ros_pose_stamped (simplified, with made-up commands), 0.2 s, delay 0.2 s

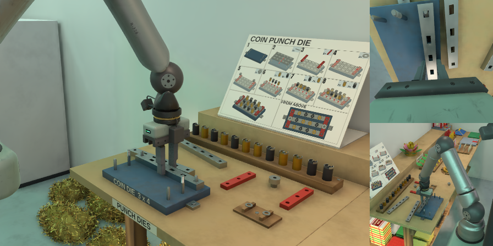R 426 -242 36, 0 0 -100, 100 -1 0, 26. Base. Camera -116 -861 405, 67 69 -29, 72 -69 1
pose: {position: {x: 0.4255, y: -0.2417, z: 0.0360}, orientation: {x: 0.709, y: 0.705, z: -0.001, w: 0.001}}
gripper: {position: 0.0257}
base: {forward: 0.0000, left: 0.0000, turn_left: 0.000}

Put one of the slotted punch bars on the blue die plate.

pose: {position: {x: 0.4257, y: -0.2418, z: 0.0356}, orientation: {x: 0.709, y: 0.705, z: -0.001, w: 0.001}}
gripper: {position: 0.0407}
